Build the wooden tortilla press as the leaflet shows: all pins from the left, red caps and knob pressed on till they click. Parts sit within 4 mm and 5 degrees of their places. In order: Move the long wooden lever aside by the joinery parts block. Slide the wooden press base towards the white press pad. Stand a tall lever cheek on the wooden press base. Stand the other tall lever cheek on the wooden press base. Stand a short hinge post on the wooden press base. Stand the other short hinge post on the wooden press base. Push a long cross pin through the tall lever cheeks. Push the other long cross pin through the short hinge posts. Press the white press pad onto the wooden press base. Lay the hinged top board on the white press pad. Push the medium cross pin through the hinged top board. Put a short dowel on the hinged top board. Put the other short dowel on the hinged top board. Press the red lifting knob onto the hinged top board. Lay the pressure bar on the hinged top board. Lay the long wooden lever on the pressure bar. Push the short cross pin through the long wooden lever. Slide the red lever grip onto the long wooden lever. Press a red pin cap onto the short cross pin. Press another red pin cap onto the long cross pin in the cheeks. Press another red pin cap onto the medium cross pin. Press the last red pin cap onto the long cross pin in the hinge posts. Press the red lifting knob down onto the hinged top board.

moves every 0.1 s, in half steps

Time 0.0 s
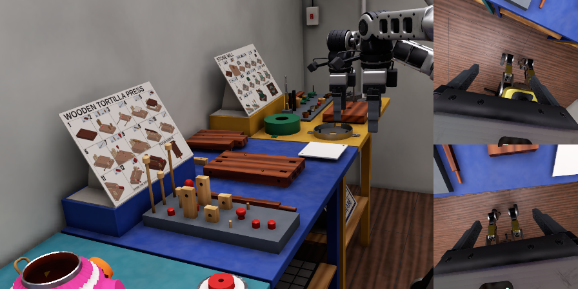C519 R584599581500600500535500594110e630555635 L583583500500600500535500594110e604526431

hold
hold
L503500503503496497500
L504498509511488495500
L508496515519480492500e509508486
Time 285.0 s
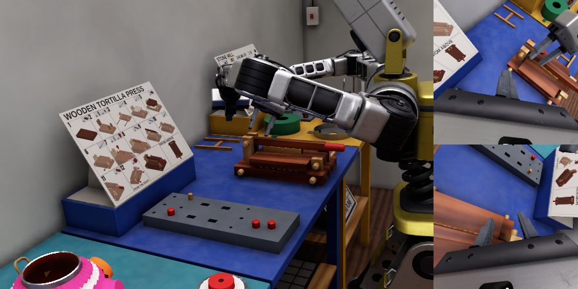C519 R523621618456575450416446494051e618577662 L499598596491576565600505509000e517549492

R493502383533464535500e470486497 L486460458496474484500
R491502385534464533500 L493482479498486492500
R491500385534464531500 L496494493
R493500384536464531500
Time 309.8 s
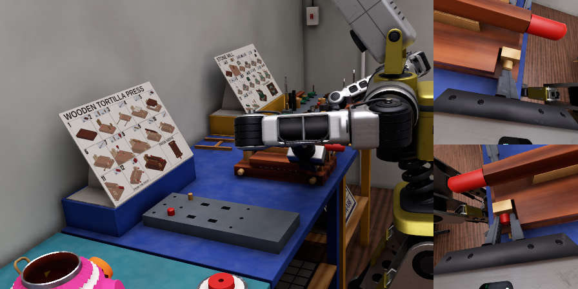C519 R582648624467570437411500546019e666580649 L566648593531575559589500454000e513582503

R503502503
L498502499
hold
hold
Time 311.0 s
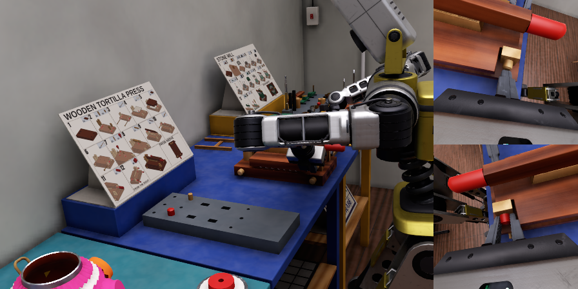C519 R582648624467570437411500546019e666580649 L565648593531575559589500454000e513582502

R500500500500500500510
R500500500500500500504
hold
hold
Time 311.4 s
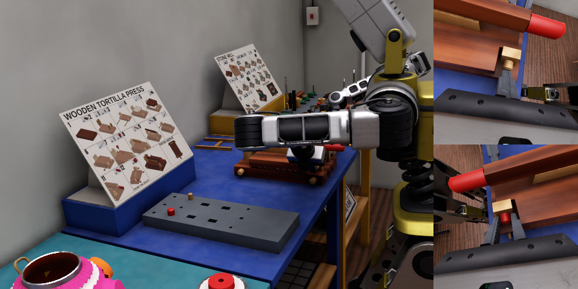C519 R582648624467570437411500546023e666580649 L565648593531575559589500454000e513582502

hold
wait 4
R511482522 L495486489
R519460539 L491468478
R504442524500502500500 L485448471499500502500
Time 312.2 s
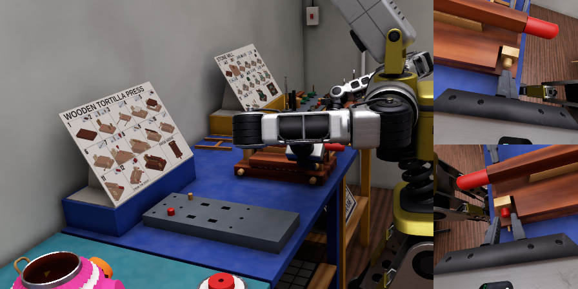C519 R585642629467570437411500546023e668580647 L564643589531575559589500454000e512580499

R474432496 L482436467495498503500
R443432466 L470432452487496505500
R422438447 L460434433483494506500
R413442436500498502500 L455436422481494507500e507432426
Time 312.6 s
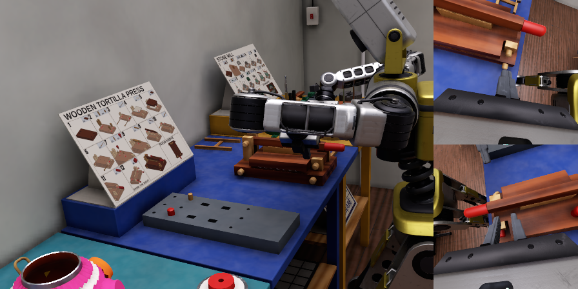C519 R572628621467570437412500547023e663580651 L557629578526581553590499457000e512566488

R411446435503496505500 L455436420480494509500
R409454435507492511500 L455438420480494509500
R404464434510488518500 L455438420480494509500
R402474431514482525500 L455438420480492509500
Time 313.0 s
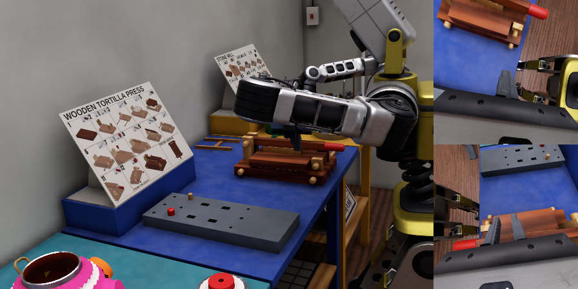C519 R551619607465571439409488540023e643578659 L547615560518589541592500462000e515555472

R402482431520478532500 L455438422480492509500e528464434
R400492431525474537500e383482509 L465450438483494506500e525472449
R398498432529470543500e378480498 L475466456489496505500e517486467
R398500434530468542500 L485484479e508494484
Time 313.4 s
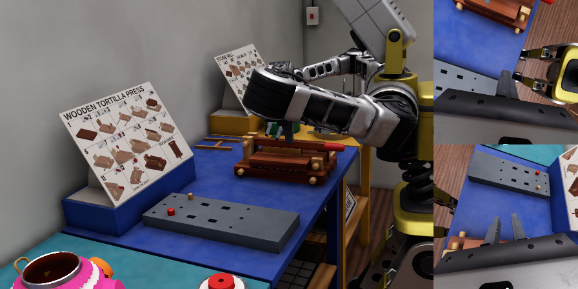C519 R530617592457571444410458515023e617575662 L540606549512594533594500466000e520550460

R398500434532468542500
R398502434534468541500
R398502432536468541500
R396504432539466542500e390482444
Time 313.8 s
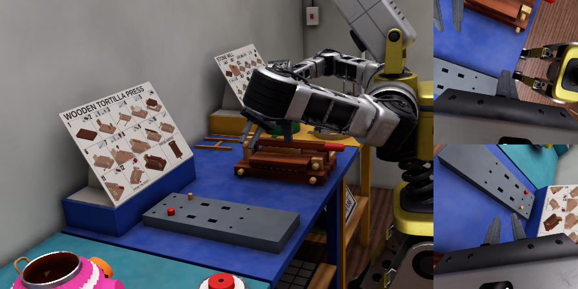C519 R508617577449571451427434481023e592572655 L540606549512594532594500466000e521550460

R396508434543464543500
R397516438550462548500
R399522439555458551500
R404530442561456549500
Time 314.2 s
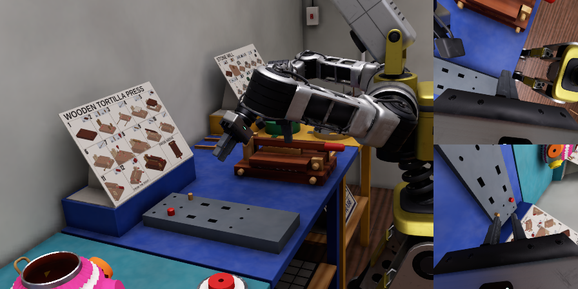C519 R487620562439568459464430438023e570570639 L540606549512594532594500466000e521550460

R409536445565456550500
R414542450569456549500
R419544453571456547500
R418546456572458545500
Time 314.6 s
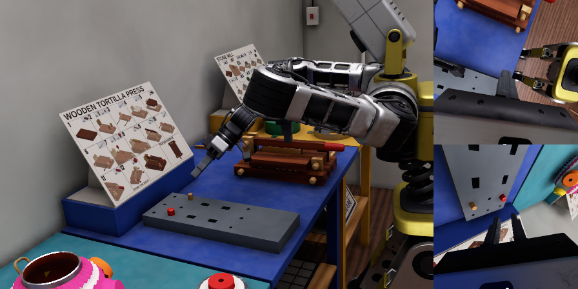C519 R471628552429563469504459409023e557572620 L540606549512594532594500466000e521550460

R420550457569462541500
R437548470552472529500
R457542483530486515500
R477524499
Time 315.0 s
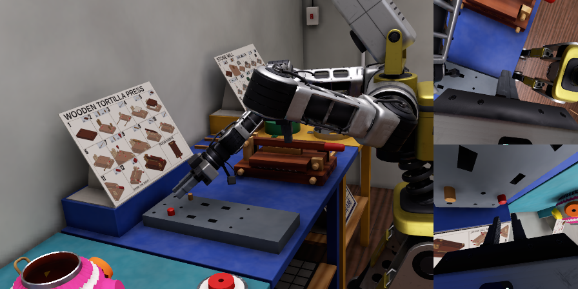C519 R457638544422557476529499404023e550577601 L540606549512594532594500466000e521550460

R493510504505500503500
R497502507
hold
R499500502500500500527
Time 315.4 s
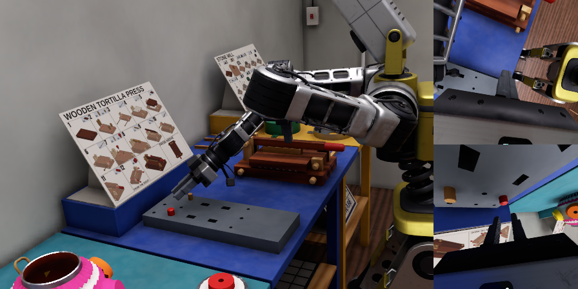C519 R457638544421557476529500404025e550579600 L540606549512594533594500466000e521550460

hold
hold
hold
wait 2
R493516497
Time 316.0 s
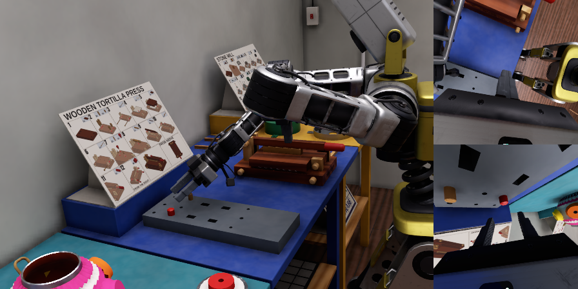C519 R456638544421557476529500404050e550579600 L540606549512594533594500466000e521550460

R484532493
R479542490
R478542493e500544465
R482534494e504540472
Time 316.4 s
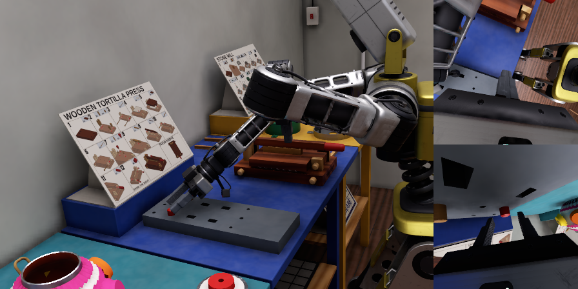C519 R452647543422557476529500404050e550586594 L540605549512594533594500466000e521550460

R489524496e504532483
R496512499
R498504500
hold
hold
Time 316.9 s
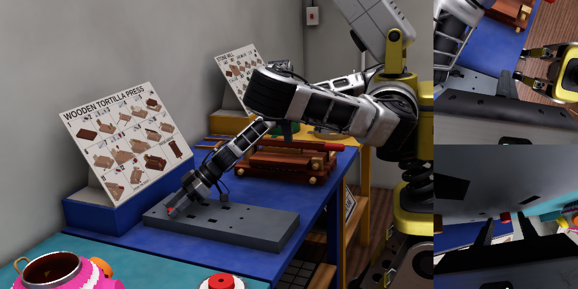C519 R451650542421557476529500404050e550590591 L540606549512594533594500466000e521550460

R500500500500500500460
R500500500500500500460
R500500500500500500467
hold
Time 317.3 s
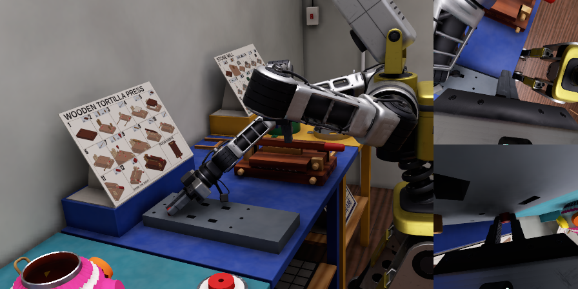C519 R451650542421557476529500404020e550590591 L540606549512594533594500466000e521550460

hold
hold
R500480500 L510520514498502500500
R502460501500500498500 L519544530496504501500
R518442514492504494500 L528568549496506501500
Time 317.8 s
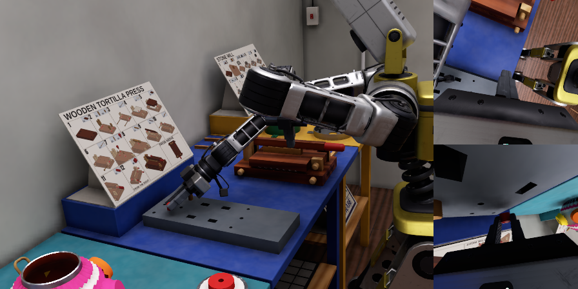C519 R451644543422558476529499404020e550587593 L543612553512594531593500464000e519550465

R535434525483510490500 L535584560497506503500
R557430542474516484500 L540592565495508503500e483514613
R578434553466520477500 L540590567495508503500
R586438562461522474500 L538590567497508503500
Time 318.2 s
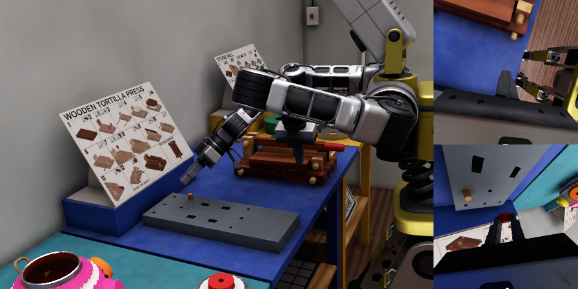C519 R465629552426562473515476404020e553575612 L551631567512596526591500458000e515554488

R588442561461524472500 L538592565496508501500
R591446563462526470500 L537592563496506501500
R595454564462526470500 L537590561497506503500e518550594
R598464567462528470500 L527574545e522542575
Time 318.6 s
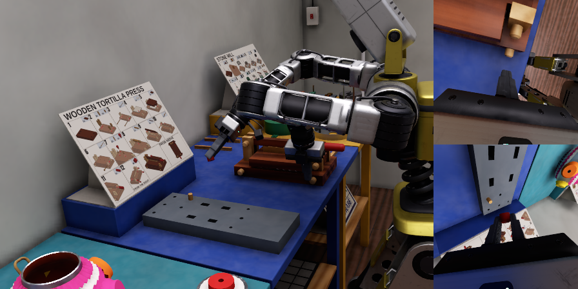C519 R485618566434568468489449415020e566568634 L559651580512597522589500454000e517565510

R600474569464528467500 L515552529500502502500
R600486569466528467500e590492575 L505528513
R603496570466530467500e596498568
R603500572467530467500
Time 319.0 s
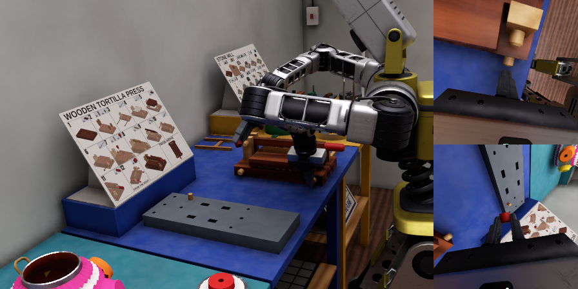C519 R506615581443573463459436435020e585567651 L560656582512597523588500453000e519570516

R603502572469530466500
R603504570469530466500
R603504570469530466500
R605504572471530466500
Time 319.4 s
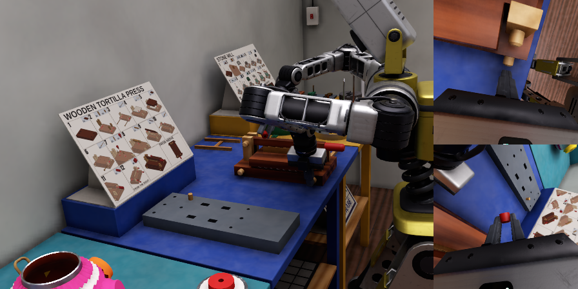C519 R528615596452577458432437462020e610571661 L560656582512597523588500453000e519570516

R605504572473532465500
R603510572473532463500
R601516573475532463500
R601528571475534463500
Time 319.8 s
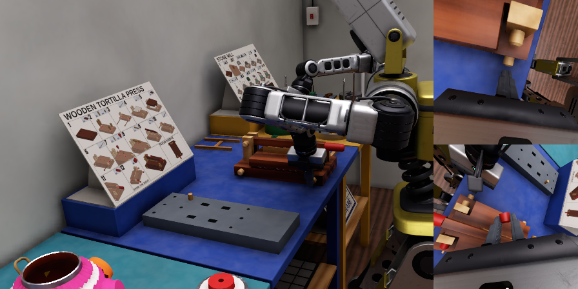C519 R550617612461580454412452491020e637576661 L560656582512597523588500453000e519570516

R600538567476534460500
R596552566478534460500
R591562563479534462500e575520468 Le500500502
R588570561481534461500e563518469
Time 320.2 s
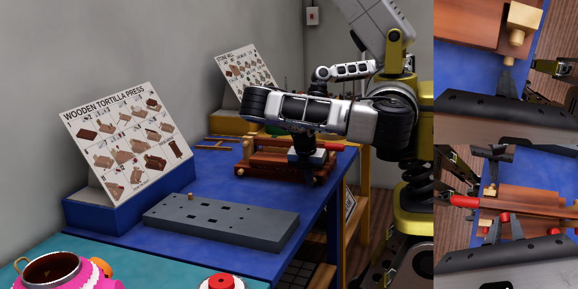C519 R570629625471581449404479521020e656581654 L560656582512597523588500453000e519570516

R586572560483532461500e549508474
R585576556485532460500e536504477
R577576550485530464500
R553568533492522473500
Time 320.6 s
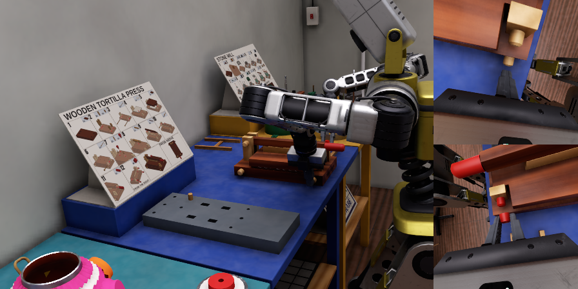C519 R587645637481581445410508543020e665582649 L560656582512597523588500453000e519569516

R528556514496512484500
R509532504
hold
hold
hold
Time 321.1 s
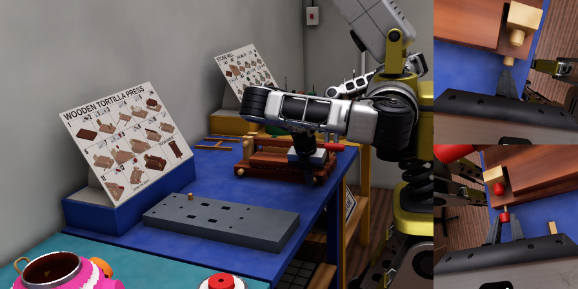C519 R589650638482581445412512546020e664581650 L560656582512597523588500453000e519570516

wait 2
R498500499
hold
R498500500500500498500
hold
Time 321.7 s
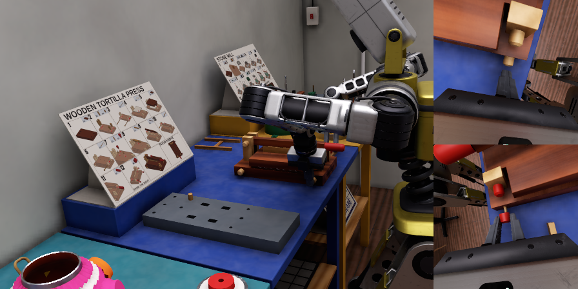C519 R589650637483581445412513546020e664581650 L560656582512597523588500453000e519570516

hold
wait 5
R502500500
hold
hold
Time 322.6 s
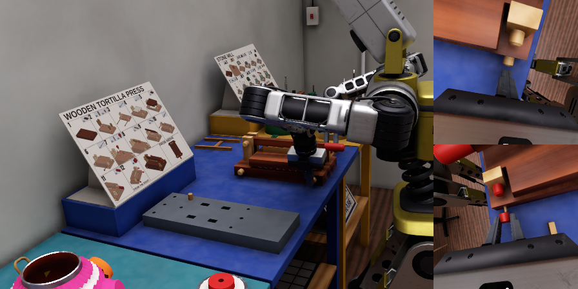C519 R589650637483581444412513546020e664581650 L560656582512597523588500453000e519570516

hold
R501514498 L501500504
R503528497 L501500506500500498500
R503532495 L504500507
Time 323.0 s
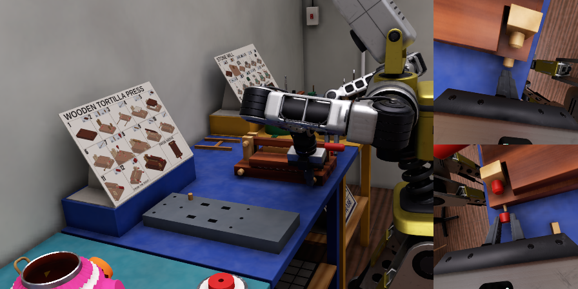C519 R589653637483581444412513546020e663581651 L560656583512597523588500453000e519570516

R499528496 L504500507
R499518494 L503500505
R496506493 L503500503
R493500489 L503500503
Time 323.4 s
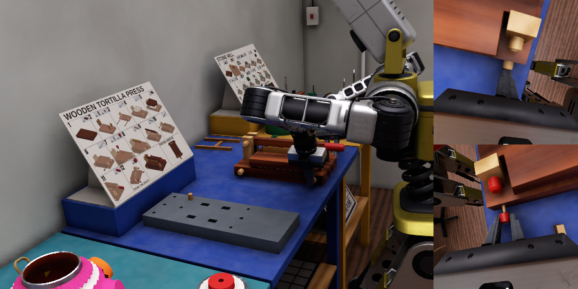C519 R589657635483581444412513546020e661581652 L561656584512597522588499453000e520570517

R493498489
R493500489
R495500487
hold
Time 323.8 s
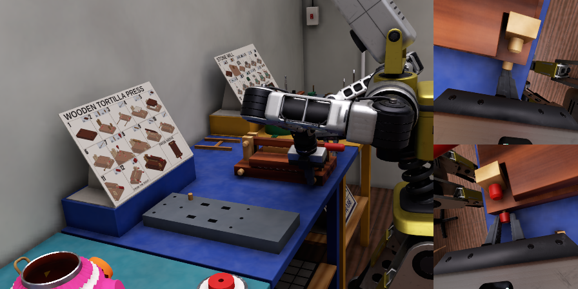C519 R587657633483581445412513546020e661581652 L561656585512597522588499453000e520570518

hold
hold
R499500496 L500500502
R498500492
R496500491 L503500505
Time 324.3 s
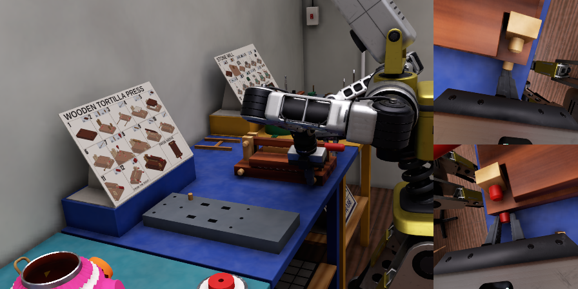C519 R587657633483582445412513546020e661581652 L561656584512597522589499453000e520570518

R495500489 L506498509
R495500487 L507498511
R492500483 L508498515
L510498516
